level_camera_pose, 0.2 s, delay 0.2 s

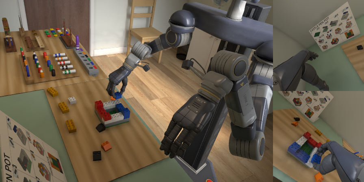R -21 615 882, 0 100 -1, -83 0 -56, 26, tips 15 27 124, 23 68 125, 6 68 125, -10 41 58, -21 40 53. L 170 430 431, 0 100 0, 74 0 67, 96, tips 15 12 123, 21 -106 124, 4 -106 125, -13 -107 122, -28 -104 102. Base. Camera 718, 7 55 83, 99 -12 0
R495654471500600499417500444026t500500500i500500500m500500500r500500500l500500500 L542608358500600500574500567096t500500500i500500500m500500500r500500500l500500500 B500500500

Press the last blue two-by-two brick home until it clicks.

R495654471500600499413500451011t502519494i499490497m499490497r499502498l500500499
